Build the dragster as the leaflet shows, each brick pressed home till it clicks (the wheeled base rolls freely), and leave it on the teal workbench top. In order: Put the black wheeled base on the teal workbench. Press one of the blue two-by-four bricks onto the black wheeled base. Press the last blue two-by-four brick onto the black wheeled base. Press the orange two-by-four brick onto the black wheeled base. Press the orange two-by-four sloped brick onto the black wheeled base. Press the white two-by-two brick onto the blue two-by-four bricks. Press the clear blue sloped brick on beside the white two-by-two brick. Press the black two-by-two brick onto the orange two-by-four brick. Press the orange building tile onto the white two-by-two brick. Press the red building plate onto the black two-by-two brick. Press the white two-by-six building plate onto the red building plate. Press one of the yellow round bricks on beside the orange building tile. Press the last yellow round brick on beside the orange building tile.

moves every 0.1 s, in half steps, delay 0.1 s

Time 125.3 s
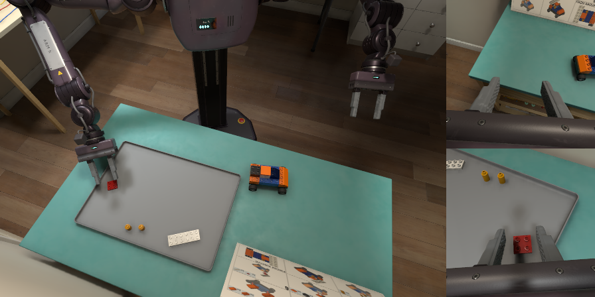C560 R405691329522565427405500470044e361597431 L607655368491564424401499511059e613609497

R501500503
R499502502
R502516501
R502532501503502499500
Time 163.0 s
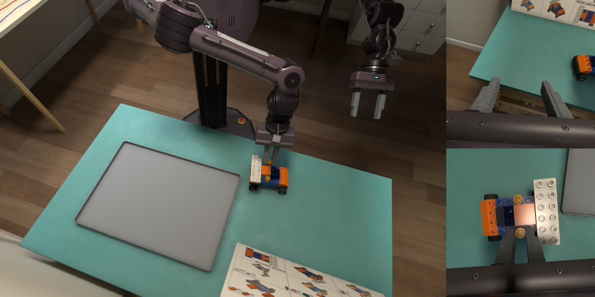C560 R536684344496594466401500511015e472588379 L608655369491564424401499511059e613609497

R497510498
R497506501
R496506502
R496506502
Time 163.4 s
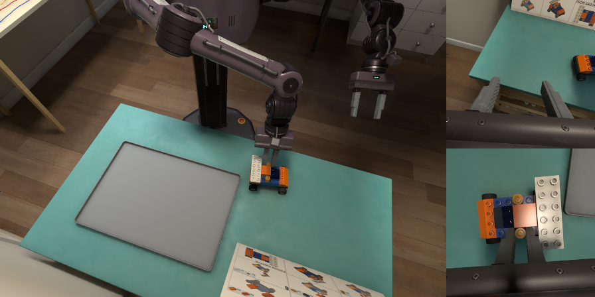C560 R536686343496594465401500511015e473589379 L608655369491564424401499511059e613609497

R496508502
hold
R496506502
R496508502
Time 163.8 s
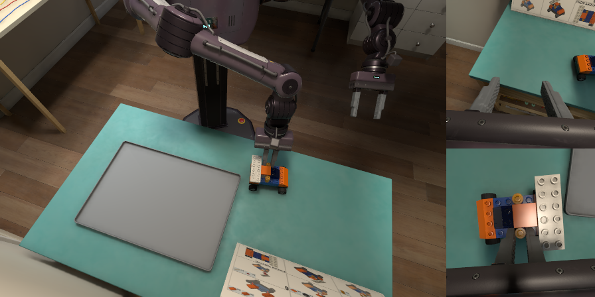C560 R536687343496594465401500511015e473590379 L608655369491564424401499511059e613609497

hold
hold
hold
R496502502
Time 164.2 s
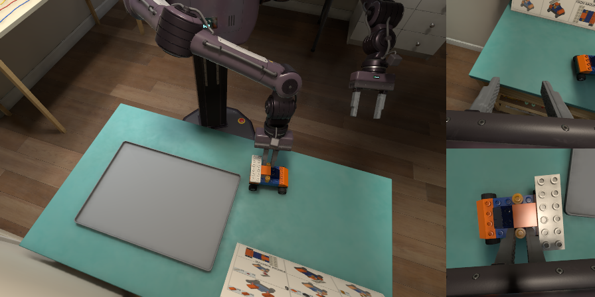C560 R536687343496594465401501511015e473590379 L608655369491564424401499511059e613609497

R497500501502500501510
R499498502502500501504
R496496502
R496488502
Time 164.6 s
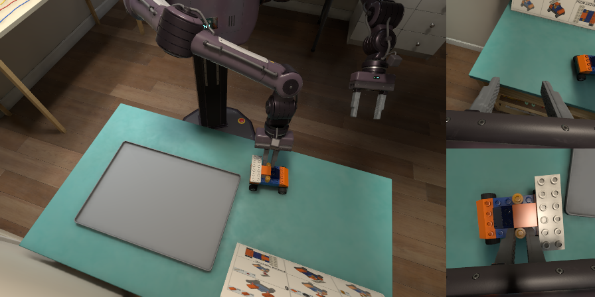C560 R536687343496594466401500511020e473590379 L608655369491564424401499511059e613609497

R497476501
R497464501
R496454502
R497438505498498499500
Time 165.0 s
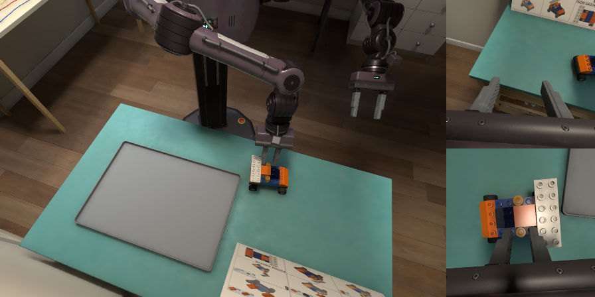C560 R536683343496594466401500512025e472587379 L608655369491564424401499511059e613609497

R494422506496498500540
R484412514484496502540e487438516
R479414522475492503540e489420528
R473432528470490502540e490430530
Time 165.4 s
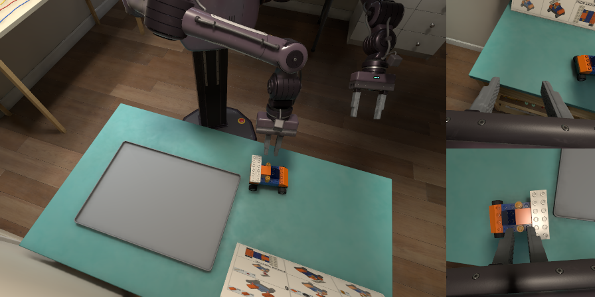C560 R534664345497591458400501508021e467572382 L608655368491564424401499511059e613609497

R470452528467490503540e493450526
R471462526467490503538e499464523
R475466524470490502500e505462529
R481474521477494499500e510466533
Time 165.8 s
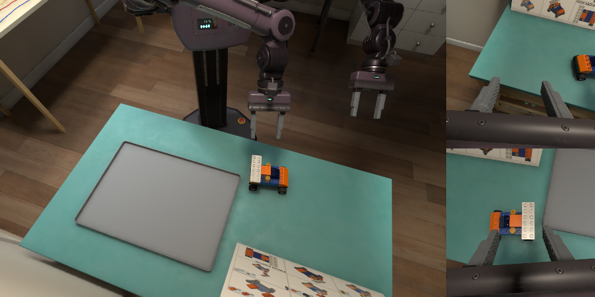C560 R528653351500577437400500500077e466561388 L608655369491564424401499511059e613609497

R485482516484496499500e511476526
R490490508492498502500e507488514
hold
R497500501500500500500
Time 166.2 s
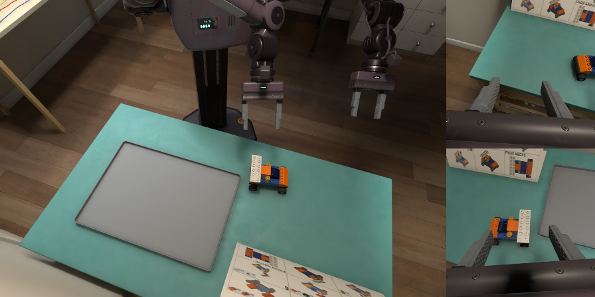C560 R526650354502571429400500497081e467557392 L608655369491564424401499511059e613609497

hold
hold
hold
hold
R499498502
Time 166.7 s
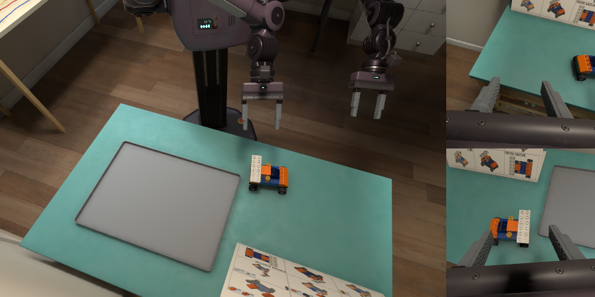C560 R526650353502571429400500497081e467557392 L608655369491564424401499511059e613609497

hold
hold
hold
hold
hold
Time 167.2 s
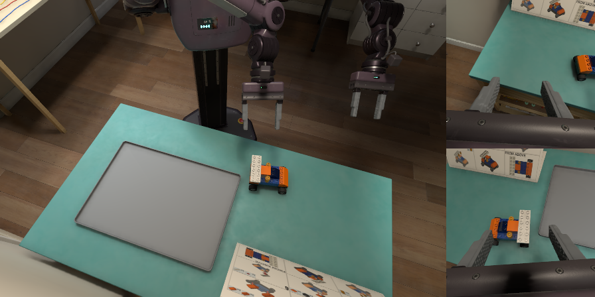C560 R526650353502571429400500497081e467557392 L608655369491564424401499511059e613609497

hold
hold
hold
hold
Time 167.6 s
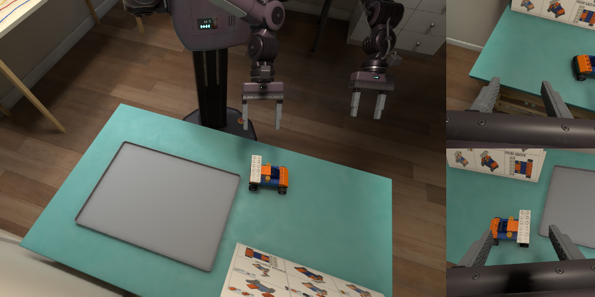C560 R526650353502571429400500497081e467557392 L608655369491564424401499511059e613609497

done
